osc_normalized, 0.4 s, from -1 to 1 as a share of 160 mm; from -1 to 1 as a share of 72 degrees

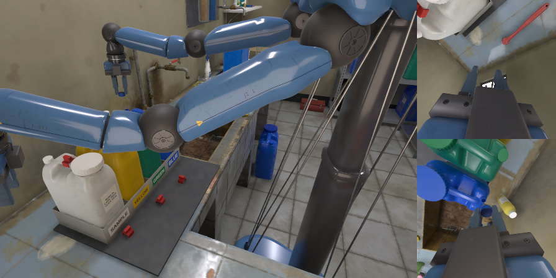R 744 -171 692, 5 4 -100, 91 40 6, 26. L 707 405 677, 21 -2 -98, -54 83 -13, 39. Base. Camera 204 682 1039, 16 -83 -53, -98 -18 -1

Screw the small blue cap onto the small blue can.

[0.000, 0.000, 0.000, 0.000, 0.000, 0.000, 0.99, 0.000, 0.000, 0.000, 0.000, 0.000, 0.000, 0.18, -0.013, -0.049, 0.066]
